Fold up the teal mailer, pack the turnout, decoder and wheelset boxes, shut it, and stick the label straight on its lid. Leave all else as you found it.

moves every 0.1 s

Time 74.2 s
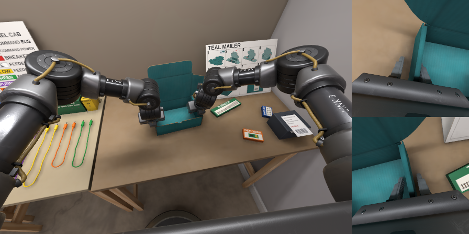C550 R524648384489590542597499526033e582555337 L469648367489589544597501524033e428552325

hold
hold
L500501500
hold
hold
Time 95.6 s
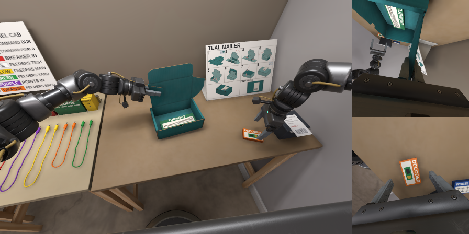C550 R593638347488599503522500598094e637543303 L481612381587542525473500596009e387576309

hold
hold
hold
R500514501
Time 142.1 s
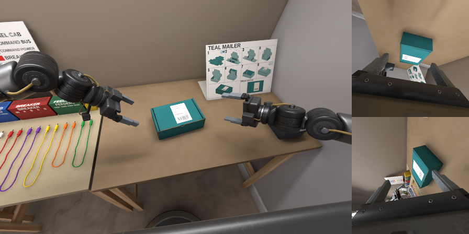C550 R549610356425534556528594480110e650567280 L457608346561577521468500595110e367560297

L487496495
L500500499
hold
hold
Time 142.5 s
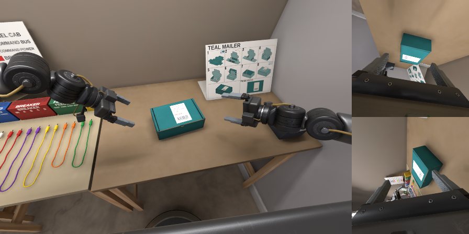C550 R549610356425534556528594480110e649567280 L455608345561576521468500595110e364560294

hold
hold
hold
hold
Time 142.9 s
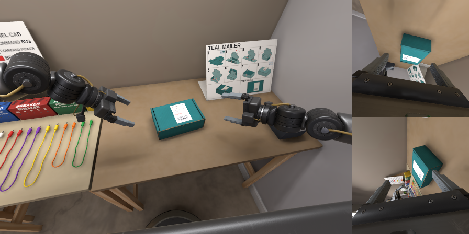C550 R549610356425534556528594480110e650567280 L455608345561576521468500595110e364560294

hold
hold
hold
hold
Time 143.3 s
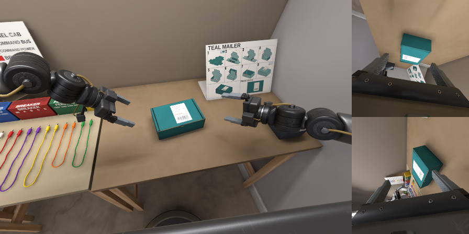C550 R549610356425534556528594480110e650567280 L455608345561576521468500595110e364560294

hold
hold
hold
hold
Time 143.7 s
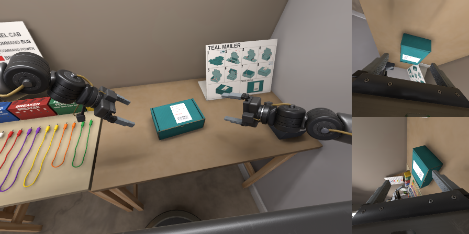C550 R549610356425534556528594480110e650567280 L455608345561576521468500595110e364560294

done
